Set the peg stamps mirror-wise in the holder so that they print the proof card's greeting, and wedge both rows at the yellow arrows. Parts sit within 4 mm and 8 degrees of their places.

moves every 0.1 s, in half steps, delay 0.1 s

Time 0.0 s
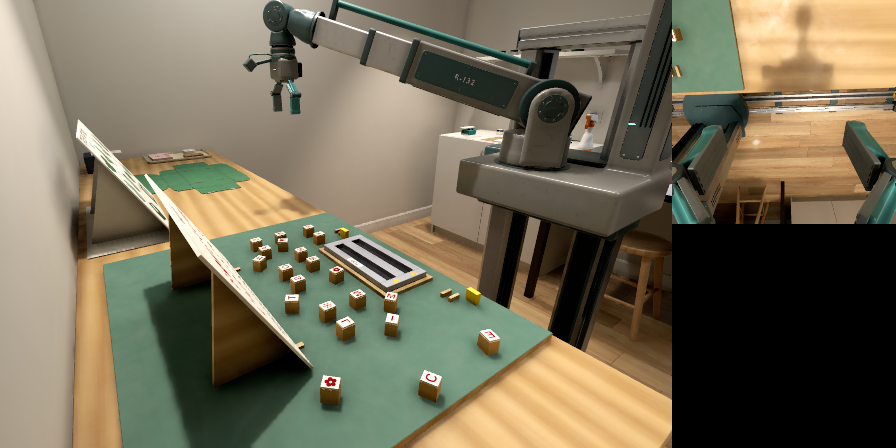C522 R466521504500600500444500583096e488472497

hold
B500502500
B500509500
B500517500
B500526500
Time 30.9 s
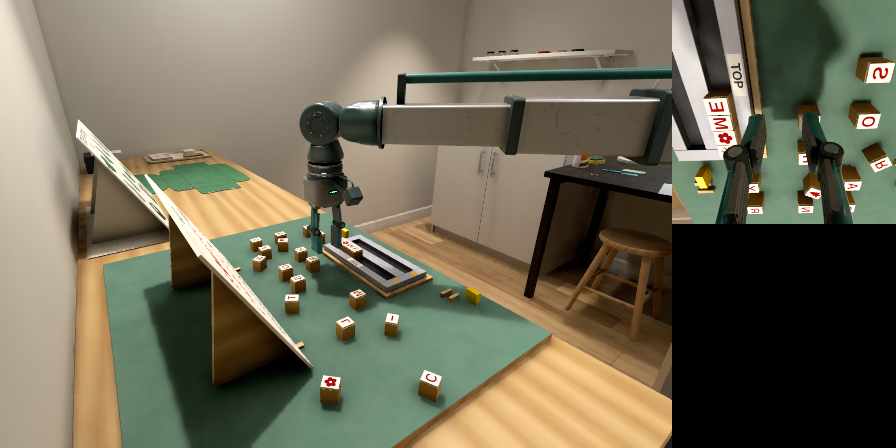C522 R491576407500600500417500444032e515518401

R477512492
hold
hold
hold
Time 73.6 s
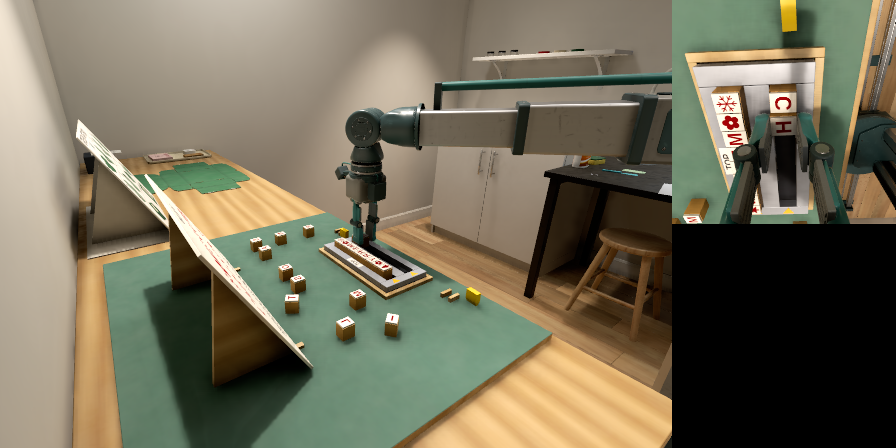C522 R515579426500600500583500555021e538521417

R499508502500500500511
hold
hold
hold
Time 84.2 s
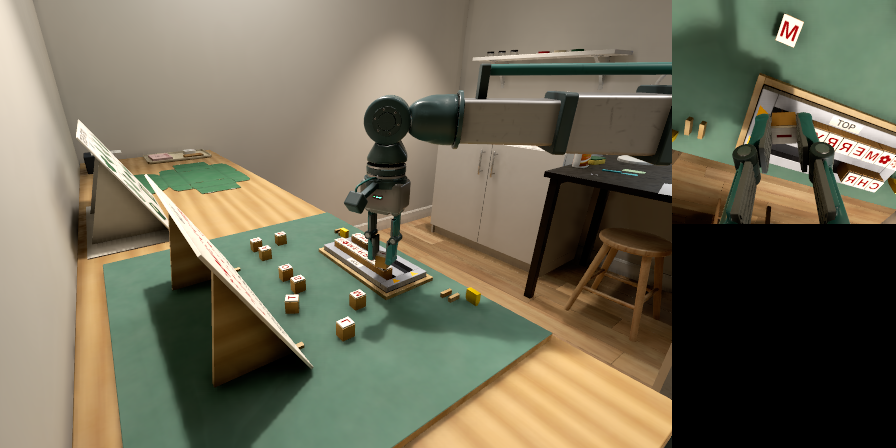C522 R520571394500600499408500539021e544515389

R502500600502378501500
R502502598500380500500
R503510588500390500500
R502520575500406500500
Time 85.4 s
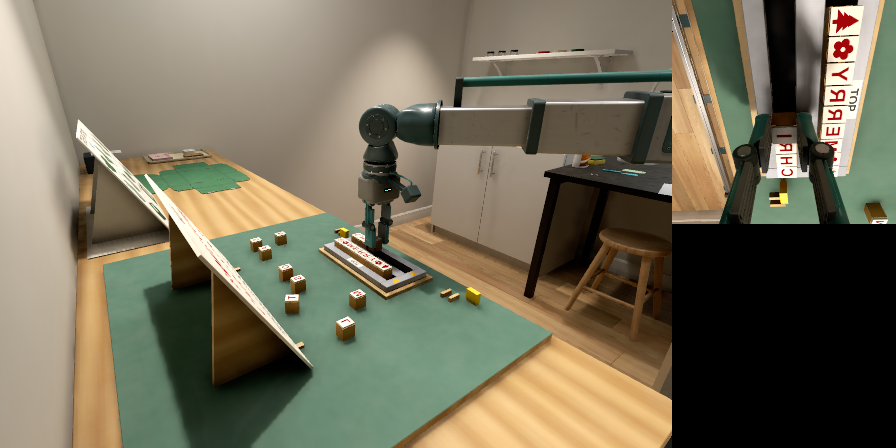C522 R521577418500600500417500445021e544519409

R498500501
R497504503
R496508505
R496510505
R496512505
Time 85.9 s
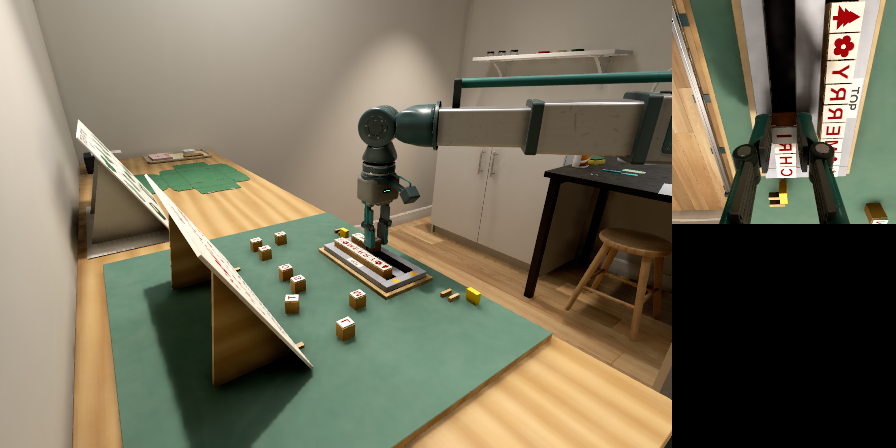C522 R520577418500600500417500445021e544520410

R496514505
R497514503
R497512503
R499508502500500500511
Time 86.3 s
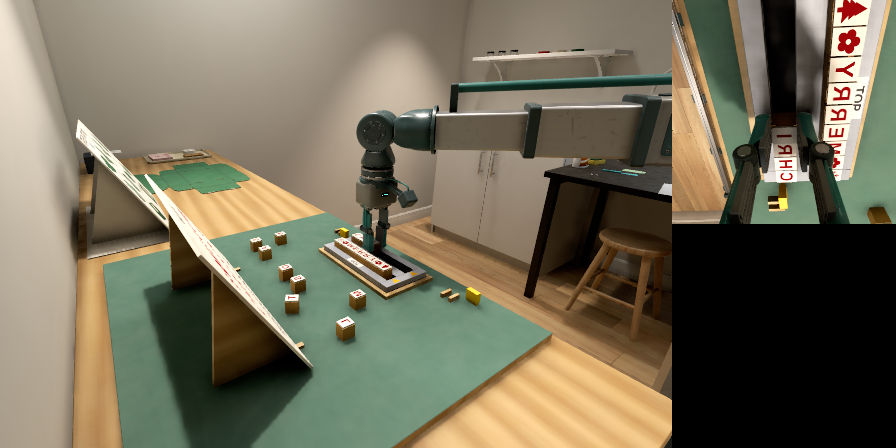C522 R520580419500600500417500445021e543522410

hold
hold
hold
hold
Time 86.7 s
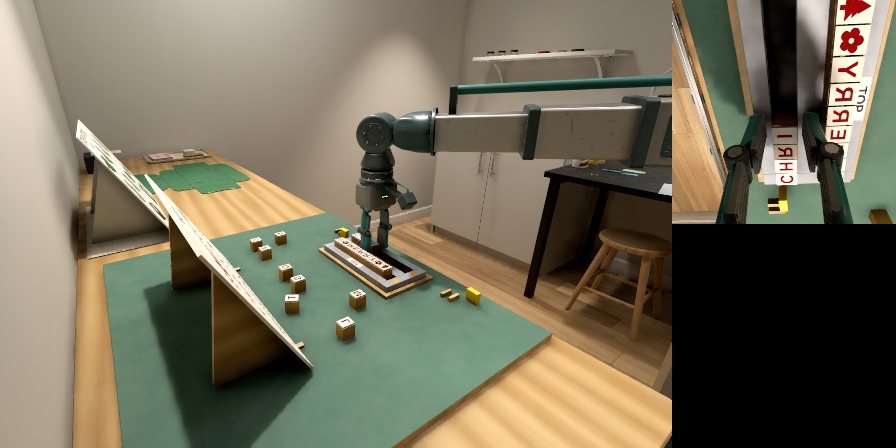C522 R520580419500600500417500445032e543522410

hold
R500480500
R496460501
R481450503
R459452505
R418468513
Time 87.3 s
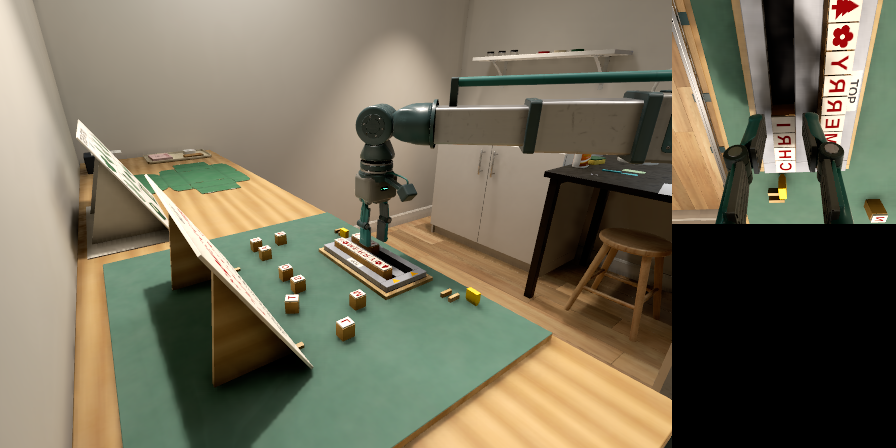C522 R518574419500600500417500445032e540516411

R379482519
R351496524
R335500526
R331500527
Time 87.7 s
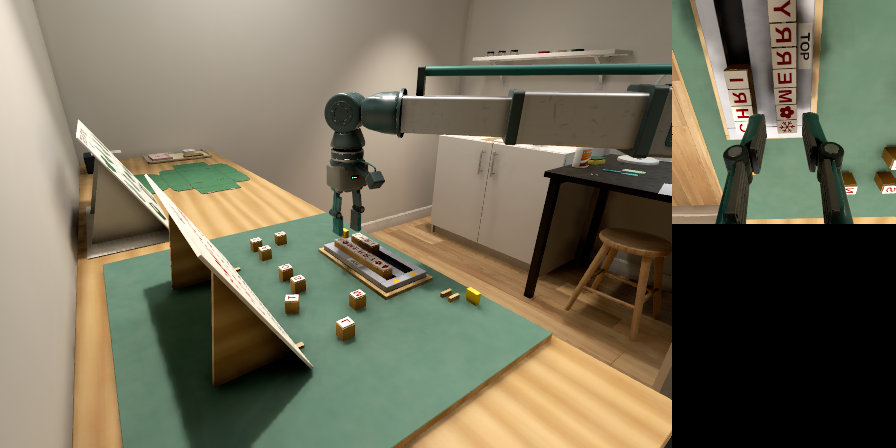C522 R498571422500600500417500445032e518514415

R329502526
R332514525499498502500
R342526523
R372532519
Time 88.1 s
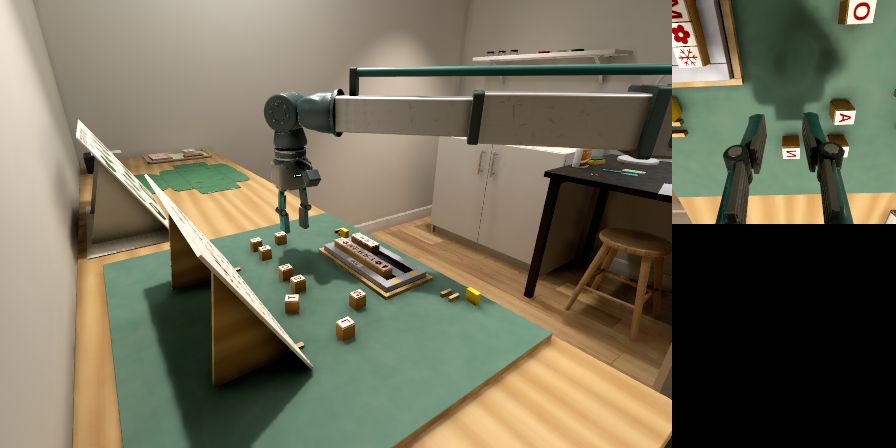C522 R474572426500600500417500445032e497515418

R409532515
R448522507
hold
hold
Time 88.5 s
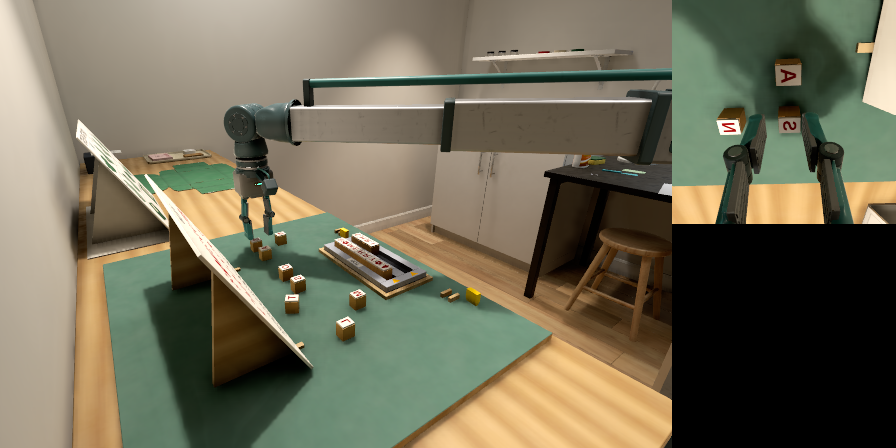C522 R456577429500600500417500444032e479520422

hold
hold
R499512502
R499524502
R499530502
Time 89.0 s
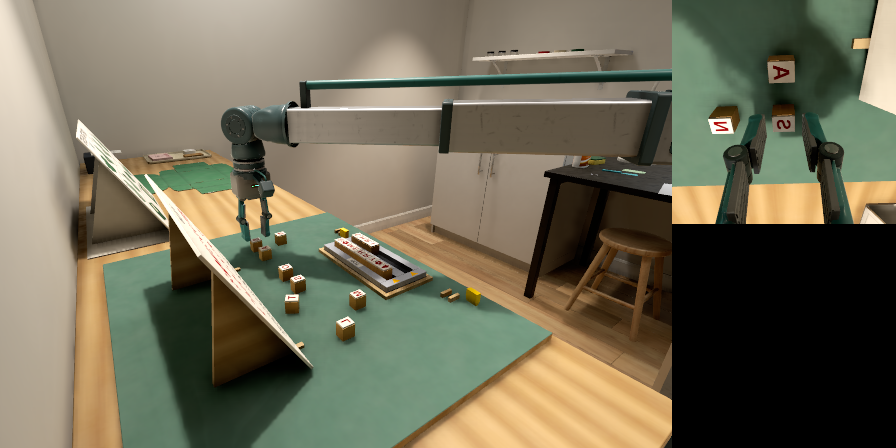C522 R455578429500600500417500444032e479521422

R500526500500500500480
R500516500
R500508500
hold
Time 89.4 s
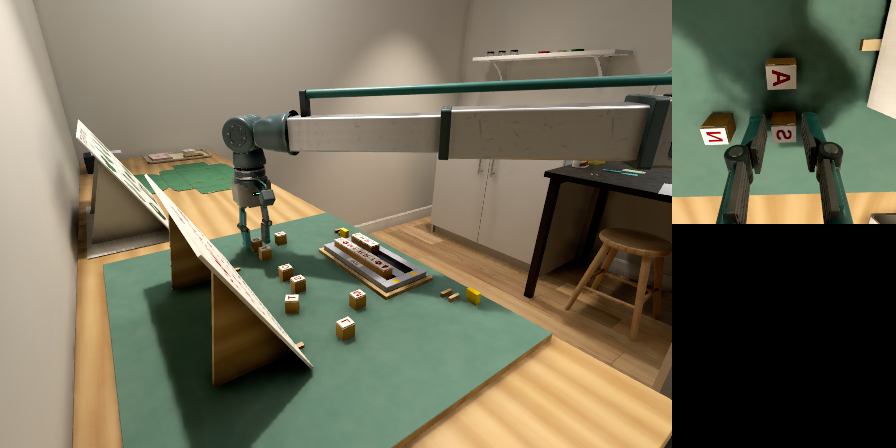C522 R455582429500600500417500444028e479524422

hold
hold
R504498499
R518480496
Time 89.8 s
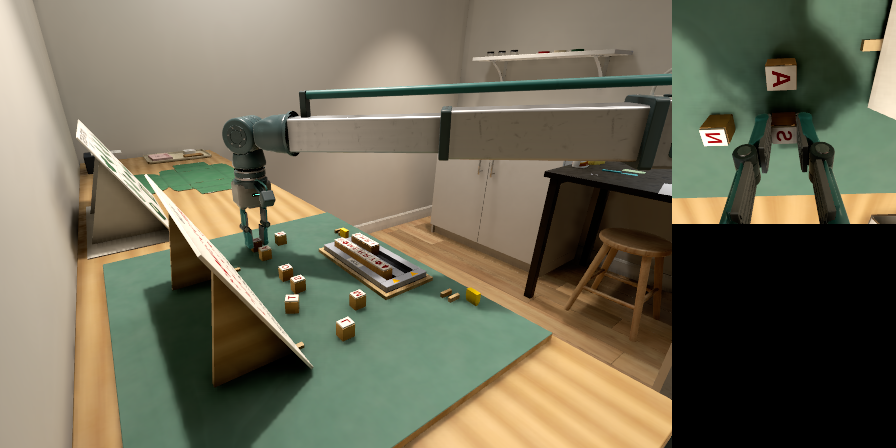C522 R455582429500600500417500444021e479524422

R540458490
R579438482
R615434473
R641450468
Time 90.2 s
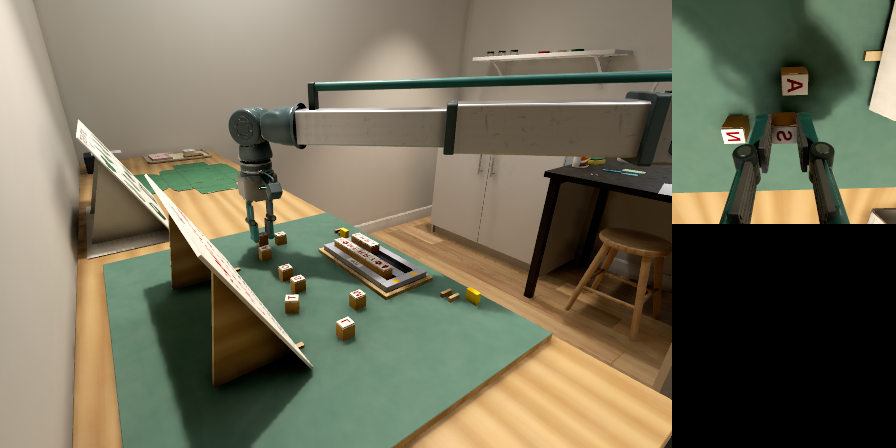C522 R461577428500600500417500444021e485519420

R655472465
R661490465
R663498464
R663500464
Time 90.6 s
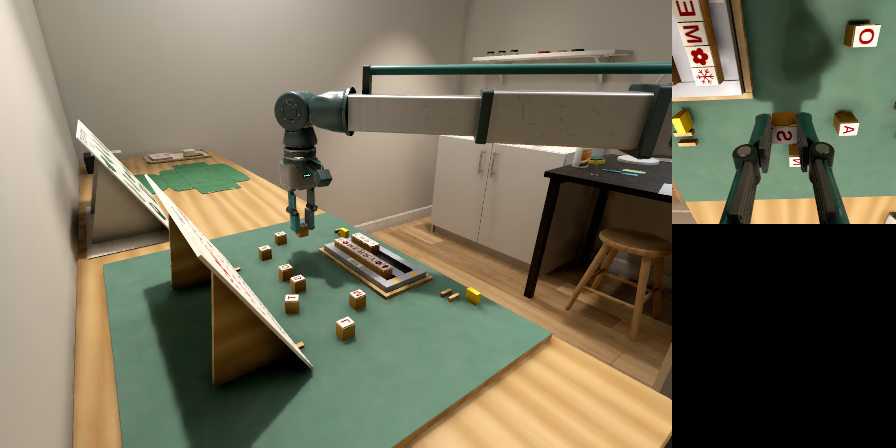C522 R485570422499600500417499444021e509514415

R661500465
R646500467
R624502472
R584512479
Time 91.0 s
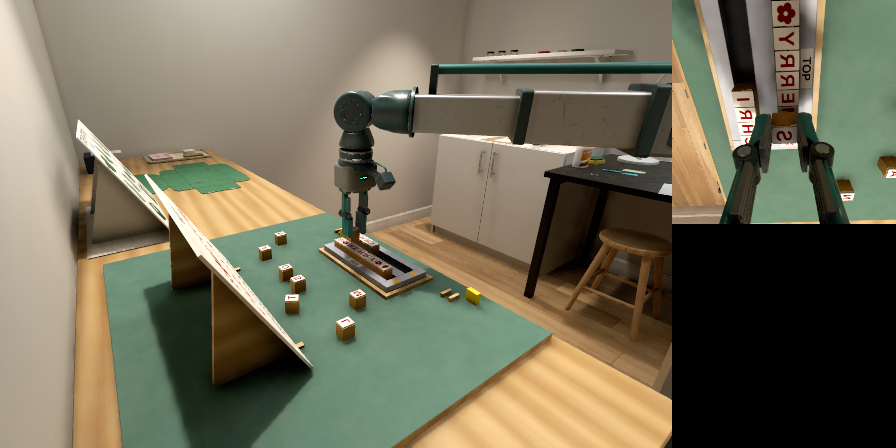C522 R512570416499600500417499444021e536514409

R549524488
R520532495
R506534500
hold
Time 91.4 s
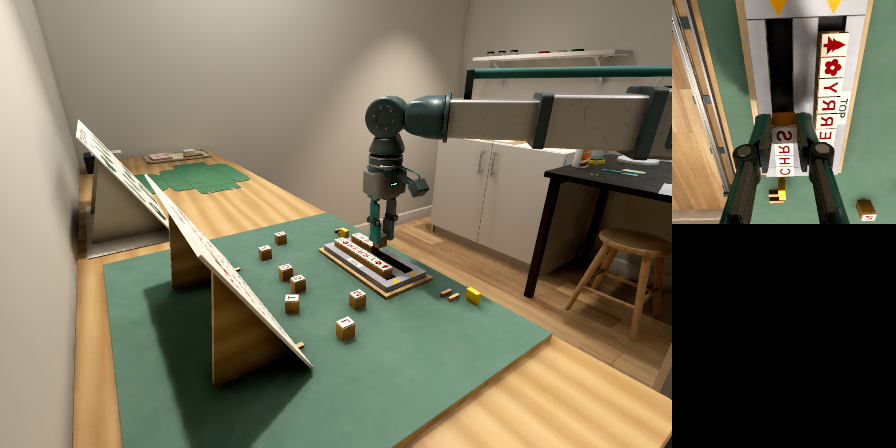C522 R523573414499600500417500444021e547516406

R500512500
R500504500
hold
hold
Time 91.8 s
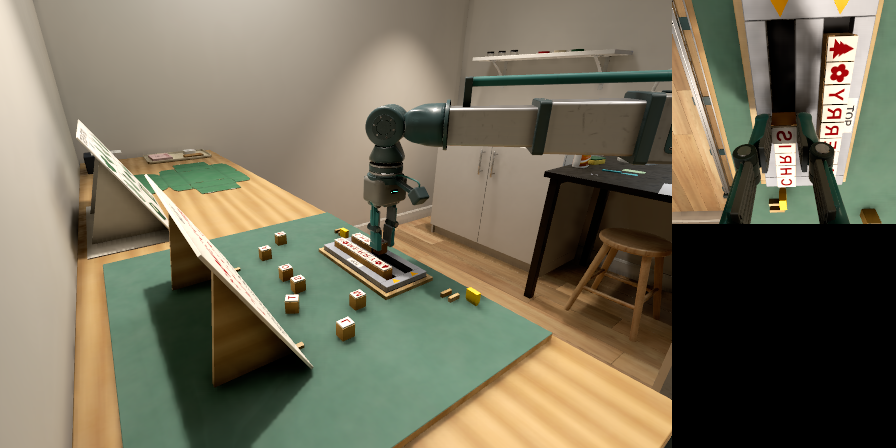C522 R523576414500600500417500444021e547519406

hold
R499502502
R497506503
R496510505500502500500
R496512505
R496514505
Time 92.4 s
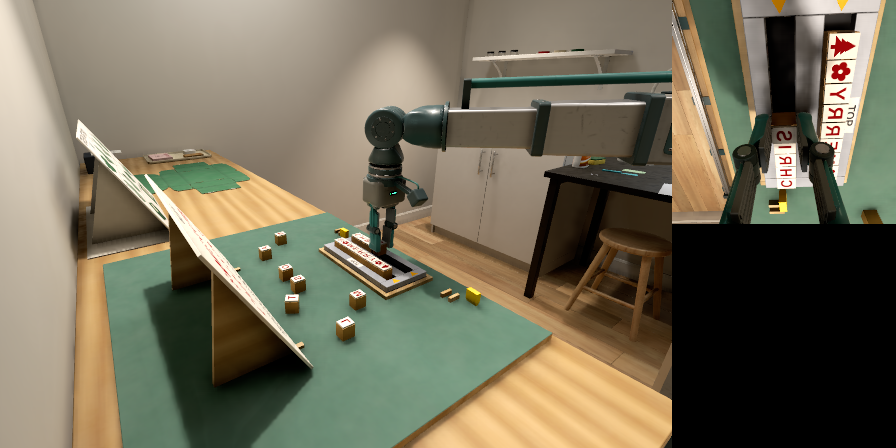C522 R523578415500600500417500445021e546520406

R497514503
R497512503
R499510504
R499506502500500500511
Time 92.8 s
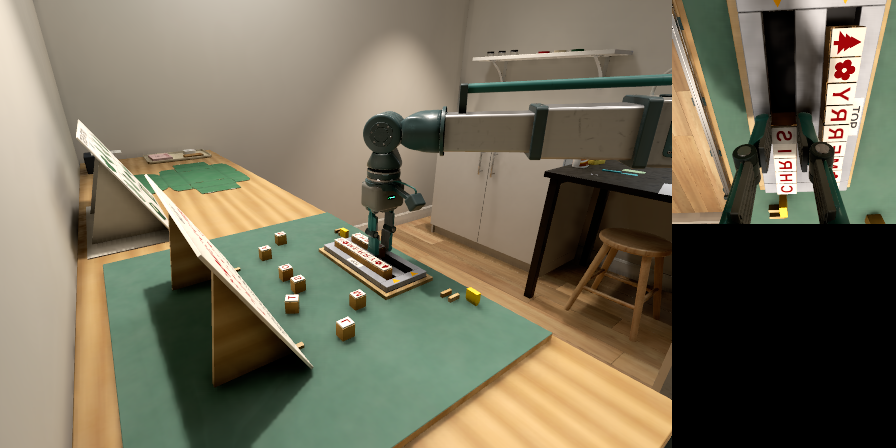C522 R522580415500600500417500445021e546522407

hold
hold
hold
hold
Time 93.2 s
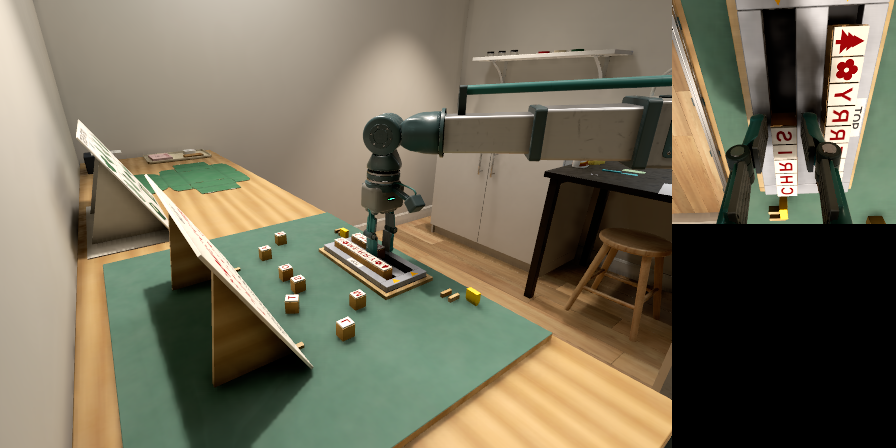C522 R522580415500600500417500445032e546522407

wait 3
R500480500
R498458499
R489444489500504500500
R474446472500510500500
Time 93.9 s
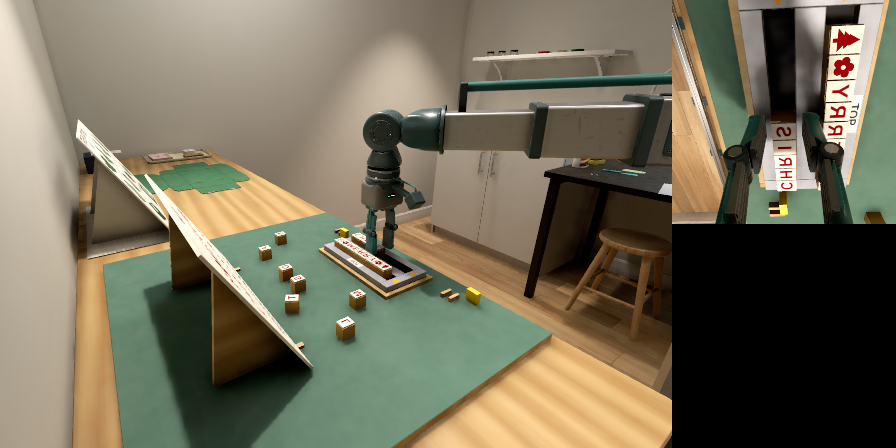C522 R522576415500600500416500445032e545518407

R447462444500520500500
R423480419500528500500
R405494400500536500500
R396500389500540500500
